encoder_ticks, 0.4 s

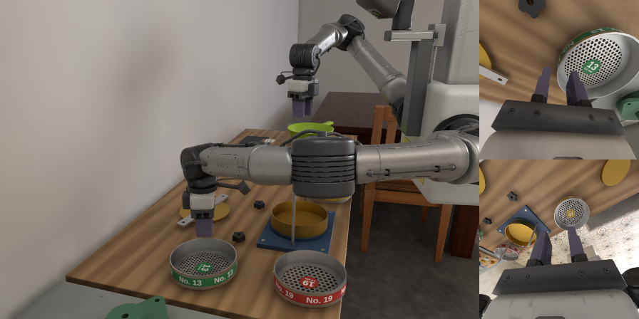R joints 143 40 -123 123 -54 76 -81, 388 -171 278, 0 0 -100, -54 -84 0, 30. L joints 97 35 -108 79 99 -78 -127, 618 234 73, 0 0 -100, -18 98 0, 30. Torso joints 222. Base. Camera 408 1016 524, 14 -93 -33, -99 -15 -2
3677,2500,647,3444,1436,2911,1125,30,3155,2449,819,2951,3171,1165,598,30,222,0,0,2048

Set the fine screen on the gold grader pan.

3677,2500,647,3443,1436,2911,1125,30,3122,2443,817,2941,3148,1192,600,30,222,0,0,2048
